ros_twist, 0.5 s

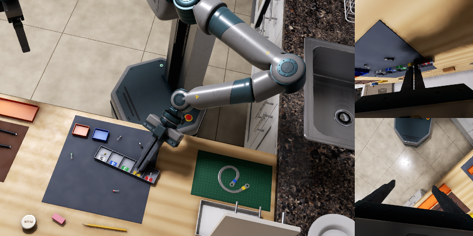R 642 109 173, 0 0 -100, 0 100 0, 128. L 406 650 20, 70 40 -59, -50 86 0, 5. Camera 635 1122 1188, -30 -44 -85, -91 40 12

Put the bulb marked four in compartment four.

right_twist: {linear: {x: 0.000, y: 0.000, z: 0.000}, angular: {x: 0.00, y: 0.00, z: 0.00}}
right_gripper: {position: 0.128}
left_twist: {linear: {x: 0.000, y: -0.001, z: 0.020}, angular: {x: 0.00, y: 0.00, z: 0.00}}
left_gripper: {position: 0.005}
